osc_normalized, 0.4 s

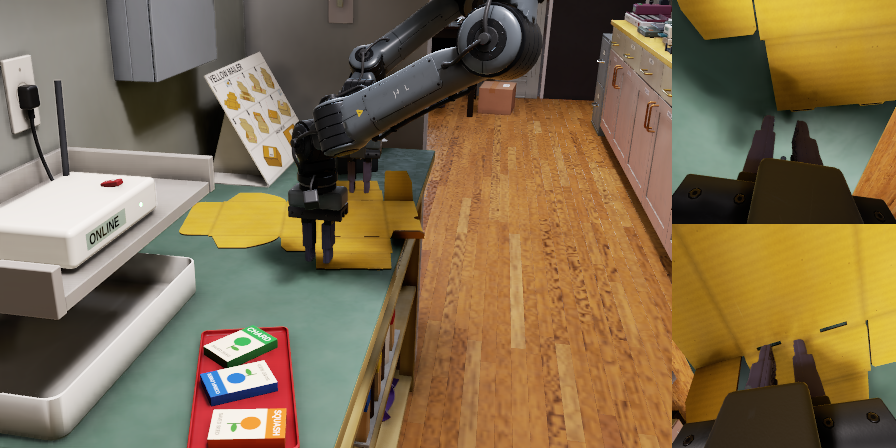R 343 -198 838, -1 0 -100, 100 7 -1, 22. L 343 196 837, -1 0 -100, -100 7 1, 22. Base. Camera 62 1352 1350, 20 -91 -36, -98 -21 0

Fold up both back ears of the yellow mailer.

[0.409, -0.056, -0.101, 0.000, 0.005, 0.043, 0.53, 0.404, 0.054, -0.097, -0.001, 0.005, -0.049, 0.53, 0.000, 0.000, 0.000]
